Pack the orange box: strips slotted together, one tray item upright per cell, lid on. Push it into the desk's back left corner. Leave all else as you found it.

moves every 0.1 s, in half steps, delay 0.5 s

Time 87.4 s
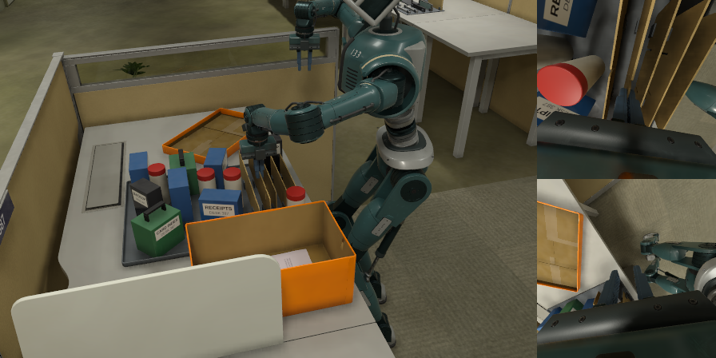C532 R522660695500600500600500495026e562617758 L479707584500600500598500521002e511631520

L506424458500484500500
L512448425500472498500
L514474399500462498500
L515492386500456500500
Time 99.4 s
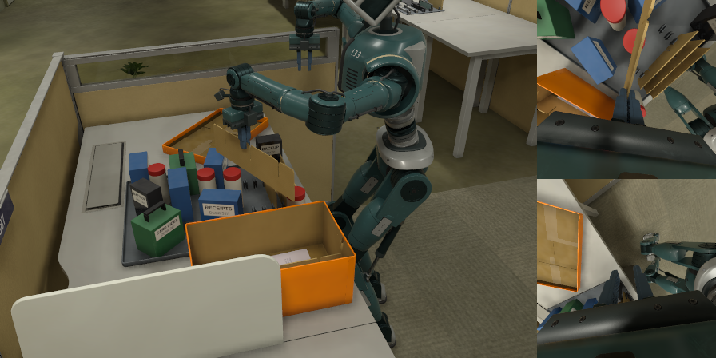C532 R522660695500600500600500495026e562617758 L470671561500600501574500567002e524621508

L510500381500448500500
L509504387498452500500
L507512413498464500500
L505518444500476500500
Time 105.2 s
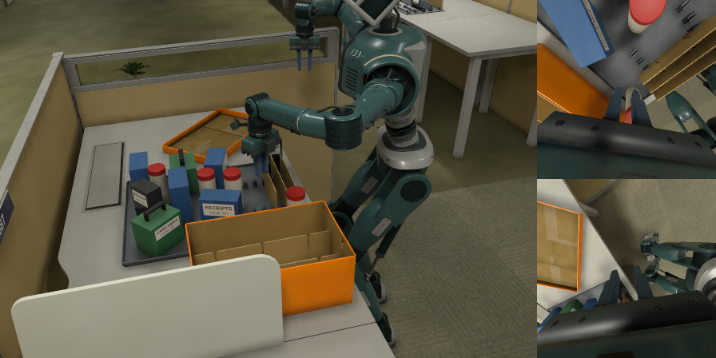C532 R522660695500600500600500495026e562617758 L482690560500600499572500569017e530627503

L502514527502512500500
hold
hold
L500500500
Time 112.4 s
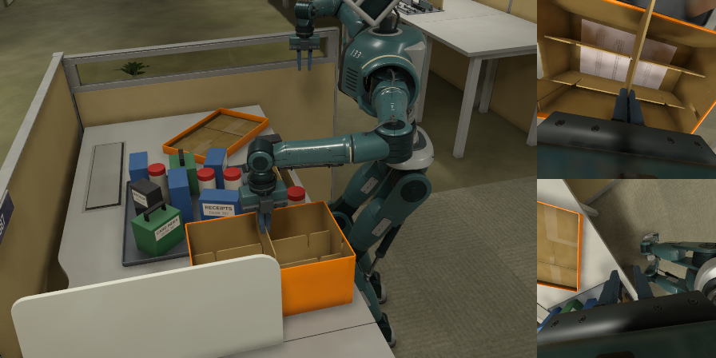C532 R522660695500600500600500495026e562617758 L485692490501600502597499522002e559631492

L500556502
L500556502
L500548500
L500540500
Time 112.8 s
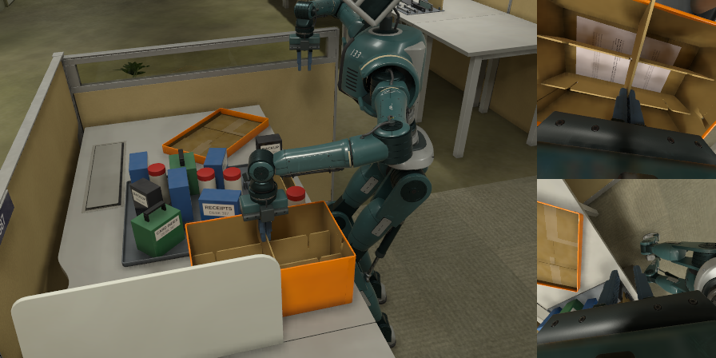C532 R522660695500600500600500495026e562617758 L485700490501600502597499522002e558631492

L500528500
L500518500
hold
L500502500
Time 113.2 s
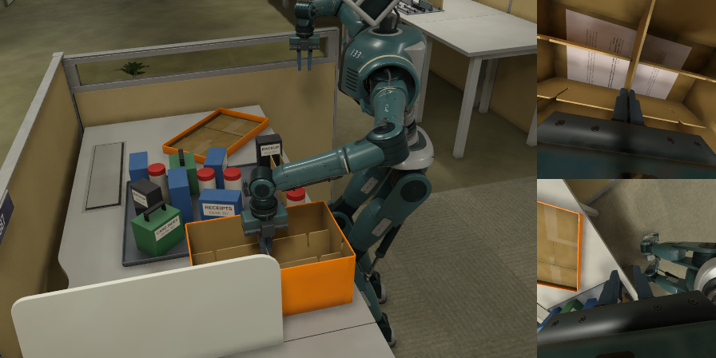C532 R522660695500600500600500495026e562617758 L485712490501600502597499522002e556633493

hold
hold
L500502500502500500515
hold
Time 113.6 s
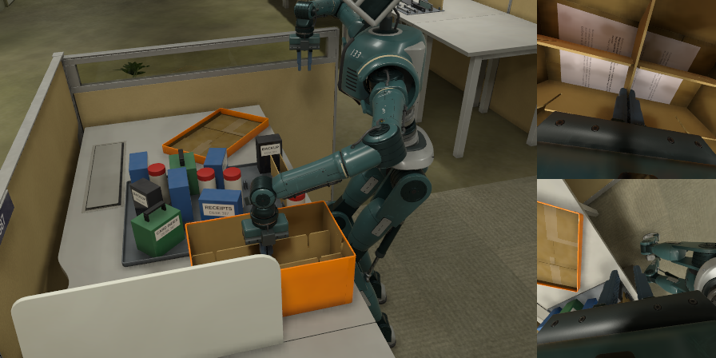C532 R522660695500600500600500495026e562617758 L485716490501600502597499522002e554634493

hold
hold
hold
hold
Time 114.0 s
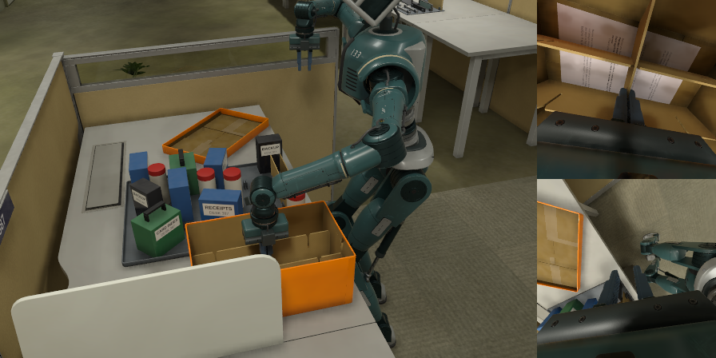C532 R522660695500600500600500495026e562617758 L485716490501600502597499522007e554634493

L500466500
L500432502
L500414508
L503414521
L505422547
L505436571
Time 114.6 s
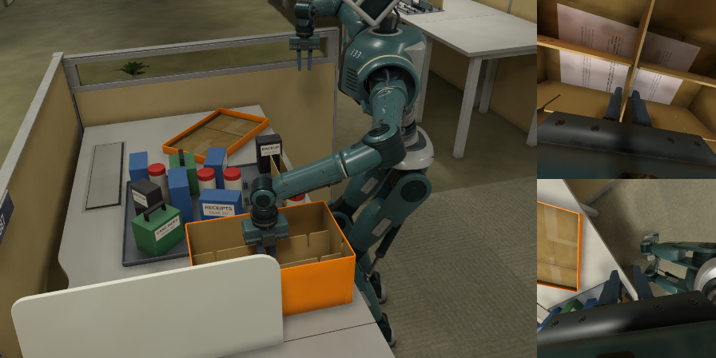C532 R522660695500600500600500495026e562617758 L485716490500600502597499522017e555634493

L506460594
L509482609
L511494616
L511500616500500498500
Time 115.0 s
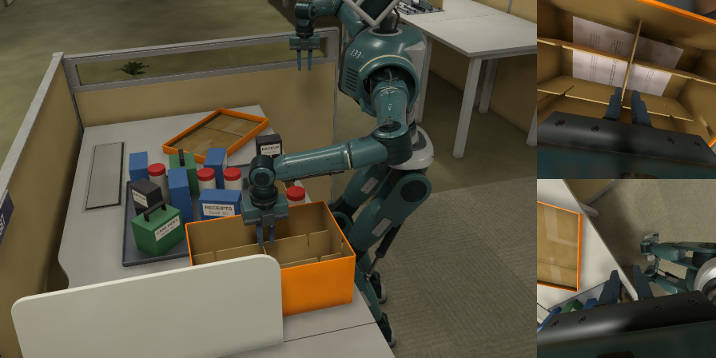C532 R522660695500600500600500495026e562617758 L485697494500600502597499523017e560631492

Re500502500 L511502618e457494508
L511502618500500500500
L509498615
L511500616
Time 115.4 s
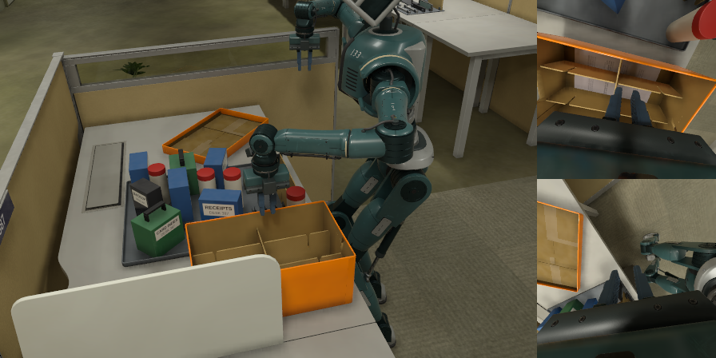C532 R522660695500600500600500495026e562617758 L487690515500600502597500522017e558631492

L509500615
L509502615e418496540
L509500615500502500500e412494549
L509500615e412490557
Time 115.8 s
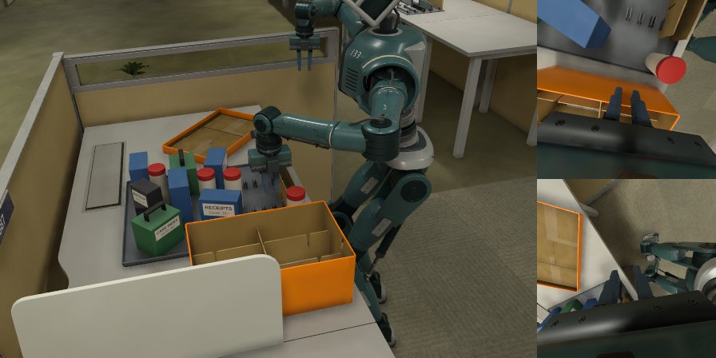C532 R522660695500600500600500495026e562617758 L489690540500600501597500522017e547630495

L512502614e411498569
L511504608e421500571
L506510584
L503518554
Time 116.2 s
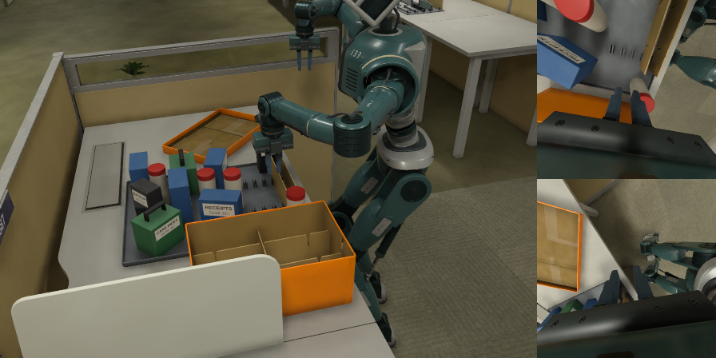C532 R522660695500600500600500495026e562617758 L491690565500600501598500522017e530629503

L502512527
L502506511500500500500
hold
hold
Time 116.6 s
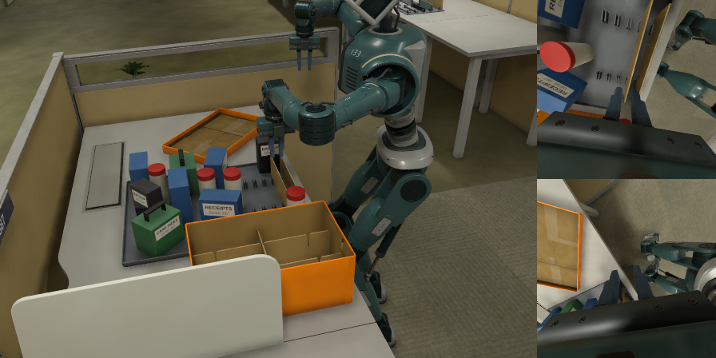C532 R522660695500600500600500495026e562617758 L494691589500600500598500521017e513629518

hold
hold
L499516498
L499534498
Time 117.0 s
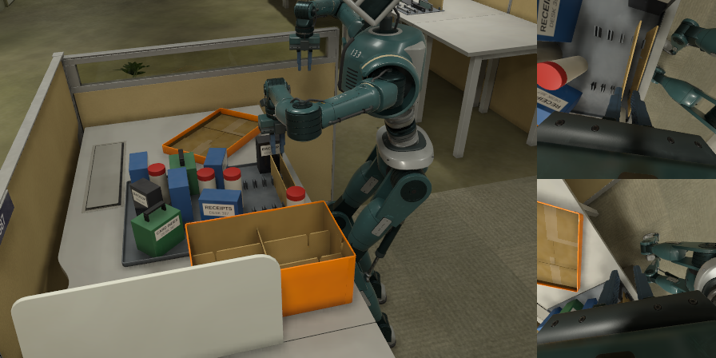C532 R522660695500600500600500495026e562617758 L494693594500600500598500522017e510630521

L500546500
L500552500
L500558500
L500560500
L500552500
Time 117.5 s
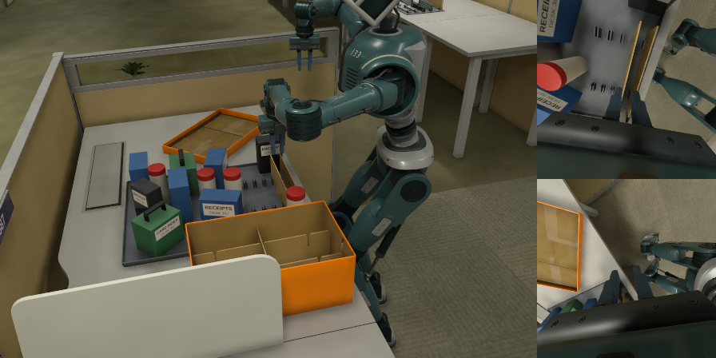C532 R522660695500600500600500495026e562617758 L494694594500600500598500521017e510631521

L500542500
L500530500
L500520500
L500510500
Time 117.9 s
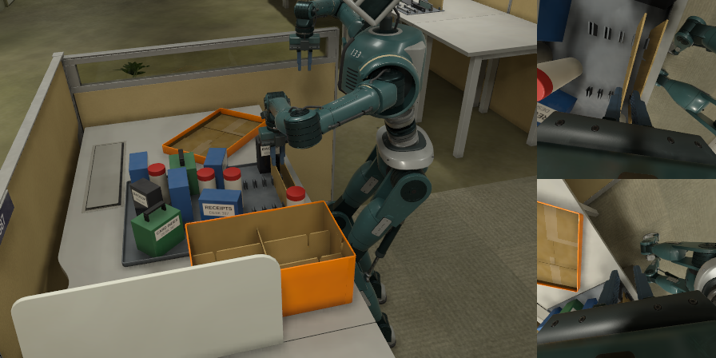C532 R522660695500600500600500495026e562617758 L494707594500600500598500521017e510638522

L500504500
hold
L500500500500500498483
hold
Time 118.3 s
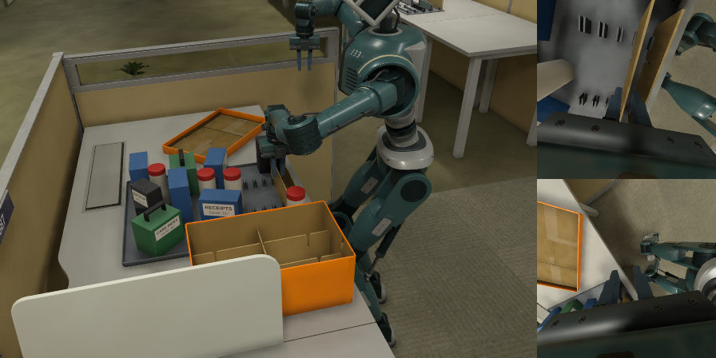C532 R522660695500600500600500495026e562617758 L494715594500600500598500521017e510641523

hold
hold
hold
hold
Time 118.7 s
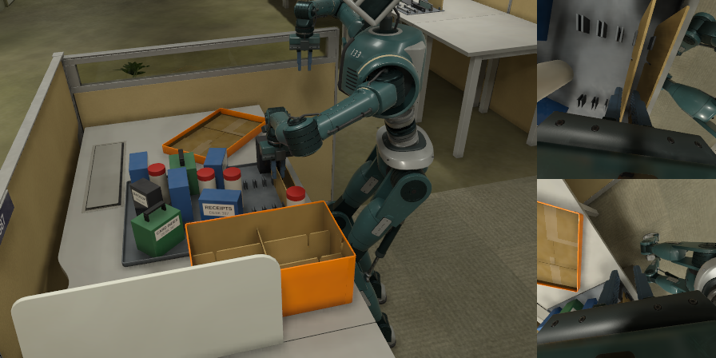C532 R522660695500600500600500495026e562617758 L494716594500600500598500521017e510642523

L500466500
L498430500e500460492
L498408500
L500402500
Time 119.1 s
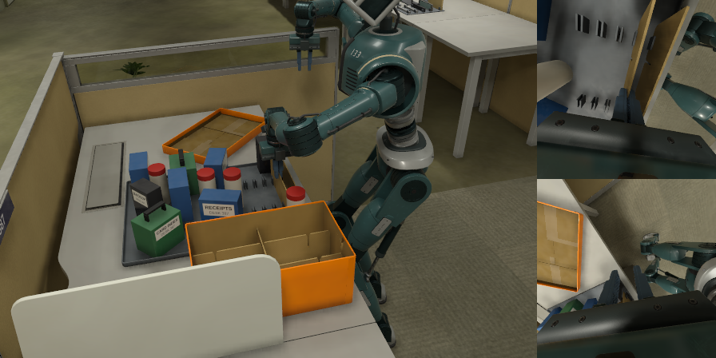C532 R522660695500600500600500495026e562617758 L494716594501600500598499521002e510642523

L500402500
L500402498
L501402494
L504406483
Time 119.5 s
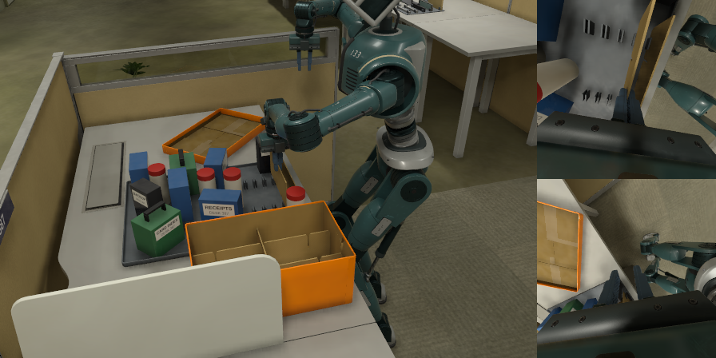C532 R522660695500600500600500495026e562617758 L494704594501600501598499521002e510635521

L510428449e541466458
L519456414500500502500
L526480391
L528494383498500500500
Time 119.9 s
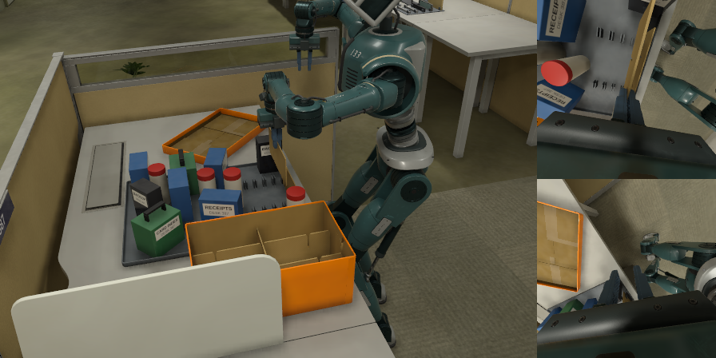C532 R522660695500600500600500495026e562617758 L494685593501600500598499522002e511628520

L527500381
L527502381
L529502379
L529500379
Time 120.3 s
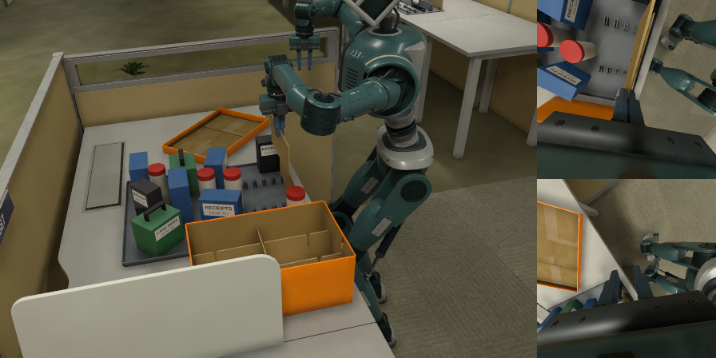C532 R522660695500600500600500495026e562617758 L497671577500600501598500522002e525622507

L527500381
L527500379
L527500379e598520501
L527500379e581522505
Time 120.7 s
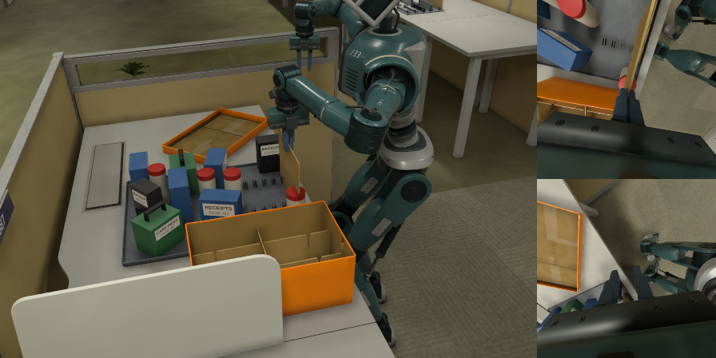C532 R522660695500600500600500495026e562617758 L503671551500600501598500521002e551627494

L527502381
L526504385
L520512410
L513516439498500501500
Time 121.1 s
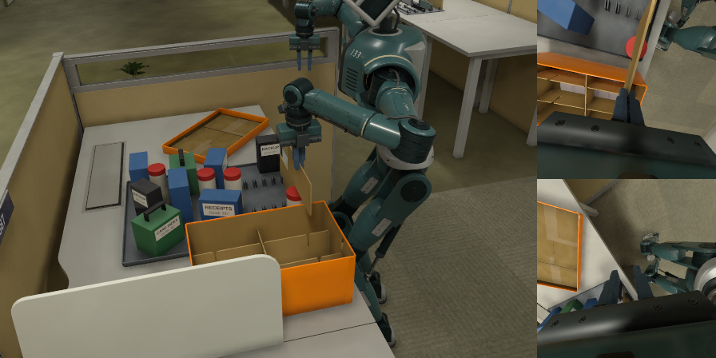C532 R522660695500600500600500495026e562617758 L509671528500600501598499522002e570630491

L505514470
L500506490
hold
L498500500
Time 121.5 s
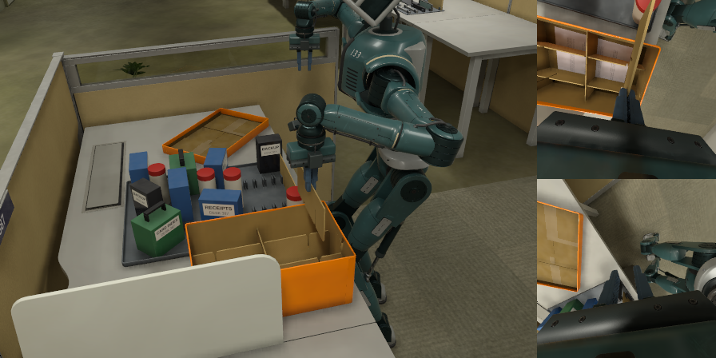C532 R522660695500600500600500495026e562617758 L515672502501600501598499522002e587634493

hold
hold
hold
L500510500500500498500
L500522498
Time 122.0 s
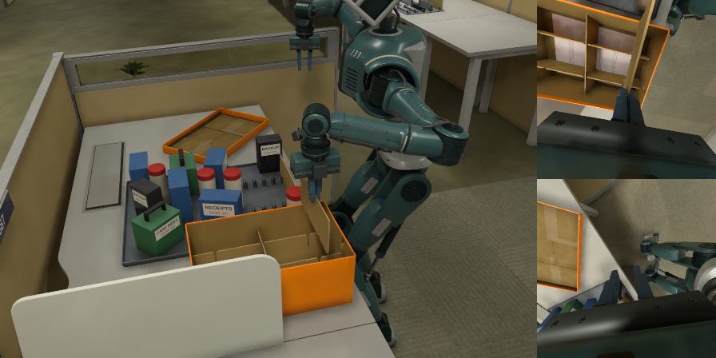C532 R522660695500600500600500495026e562617758 L516674498500600500598500522002e589634493

L500534498500498498500e504504501
L500542500e506506501
L500548502e506504501
L500552502
L500546500
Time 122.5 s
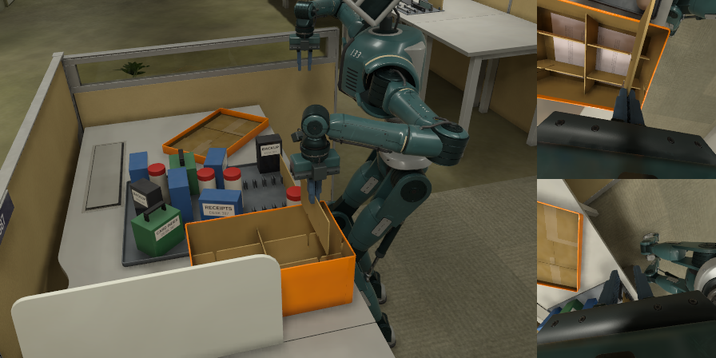C532 R522660695500600500600500495026e562617758 L516676498501600500598499521002e589634493

L500534500
L500528500502500500500
L500526500
L500526500
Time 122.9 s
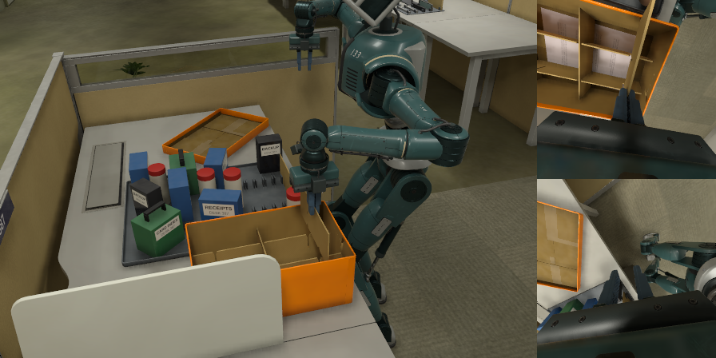C532 R522660695500600500600500495026e562617758 L516686498502600500597498522002e590634494

L500528500
L500536500
L500548502
L500552502e494502499
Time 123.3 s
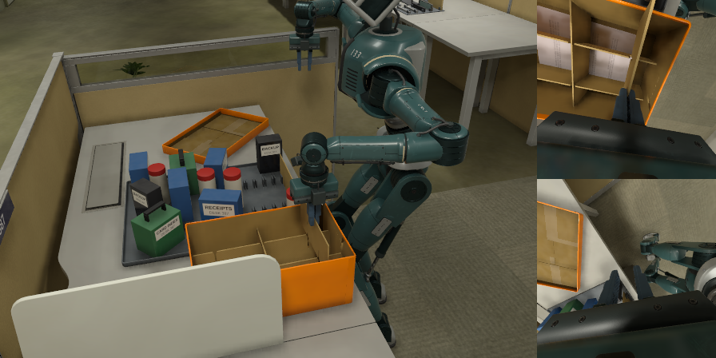C532 R522660695500600500600500495026e562617758 L516693498501600501597498522002e590634494

L500554500e494504499
L500550500e490500498
L500544500e490500498
L500532500
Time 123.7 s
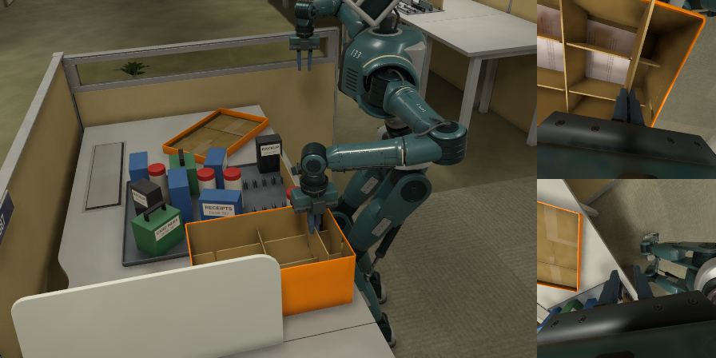C532 R522660695500600500600500495026e562617758 L516701498501600501597498522002e589633493

L500520500
hold
hold
hold
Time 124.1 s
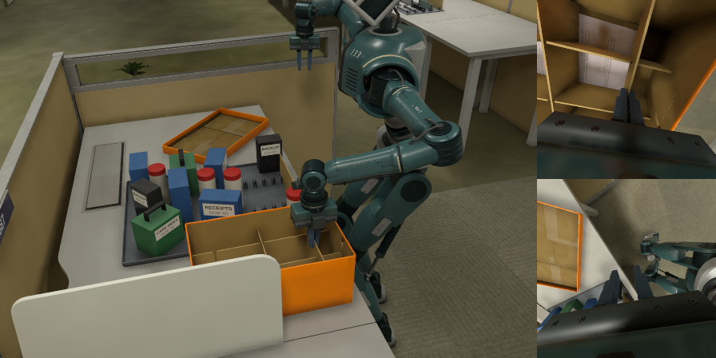C532 R522660695500600500600500495026e562617758 L516711498501600501597498522002e587634493

hold
L498500500500500500515
hold
hold
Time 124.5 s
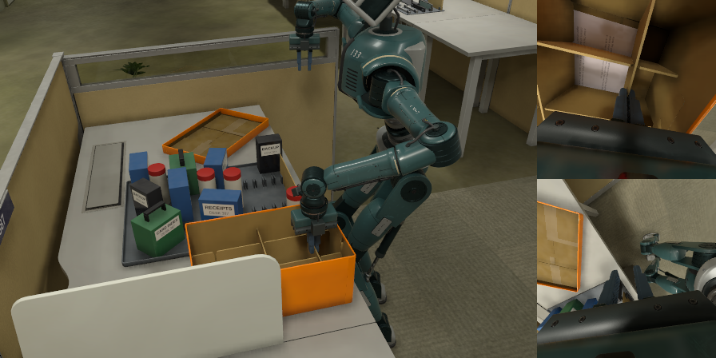C532 R522660695500600500600500495026e562617758 L516715498501600501597498522002e586634493

hold
hold
hold
L500464500
L500428502
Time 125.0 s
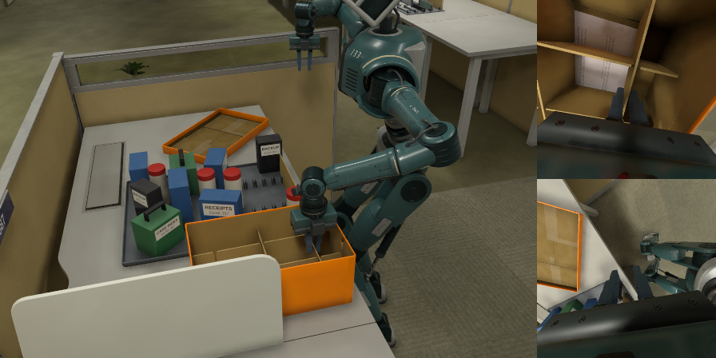C532 R522660695500600500600500495026e562617758 L516715498501600501597498522017e585634493

L501410513
L497412528
L492426558e496508499
L487444587
L484468607500502500500
